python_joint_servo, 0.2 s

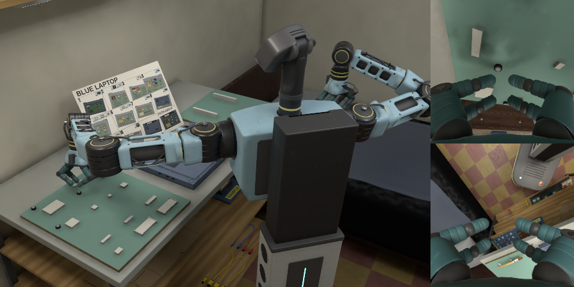R joints 105 84 -75 136 114 -109 -48, 301 -284 1037, 0 0 -100, -25 97 -1, 34, tips 19 -25 110, 19 25 109, -19 25 109, -19 -25 110. L joints 90 96 -99 85 78 -98 52, 290 633 869, -32 15 -94, -45 -89 0, 16, tips 19 16 109, 19 -16 109, -19 -17 109, -19 16 109. Torso joints 635. Base. Camera -900 434 1740, 82 -19 -53, -23 -97 0
right.servo_j([1.836, 1.468, -1.301, 2.382, 1.987, -1.909, -0.836])
right.gripper.move(0.034)
right.move_thumb(0.019, -0.025, 0.110)
right.move_index(0.019, 0.025, 0.109)
right.move_middle(-0.019, 0.025, 0.109)
right.move_ring(-0.019, -0.025, 0.110)
left.servo_j([1.579, 1.676, -1.724, 1.479, 1.366, -1.711, 0.908])
left.gripper.move(0.016)
left.move_thumb(0.019, 0.016, 0.109)
left.move_index(0.019, -0.016, 0.109)
left.move_middle(-0.019, -0.017, 0.109)
left.move_ring(-0.019, 0.016, 0.109)
torso.move(0.635)
base.move(0.000, 0.000, 0.000)

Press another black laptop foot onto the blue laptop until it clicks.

right.move_index(0.019, 0.026, 0.109)
right.move_middle(-0.019, 0.026, 0.109)
left.servo_j([1.558, 1.674, -1.736, 1.430, 1.355, -1.695, 0.898])
left.move_middle(-0.019, -0.016, 0.109)
left.move_ring(-0.019, 0.015, 0.109)
